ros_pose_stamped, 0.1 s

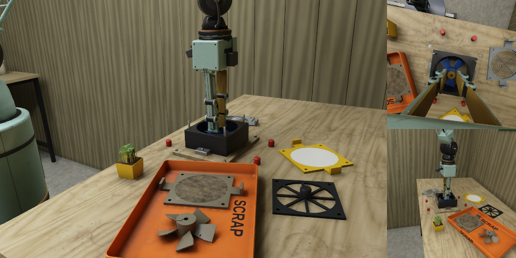R 427 -533 81, 0 0 -100, 100 5 0, 33. Base. Camera -371 -1000 408, 77 53 -35, 55 -83 -5
pose: {position: {x: 0.4275, y: -0.5327, z: 0.0813}, orientation: {x: -0.691, y: -0.723, z: 0.002, w: 0.001}}
gripper: {position: 0.0331}
base: {forward: 0.0000, left: 0.0000, turn_left: 0.000}

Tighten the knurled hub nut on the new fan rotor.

pose: {position: {x: 0.4275, y: -0.5325, z: 0.0815}, orientation: {x: -0.691, y: -0.723, z: 0.002, w: 0.001}}
base: {forward: -0.0001, left: 0.0000, turn_left: 0.000}
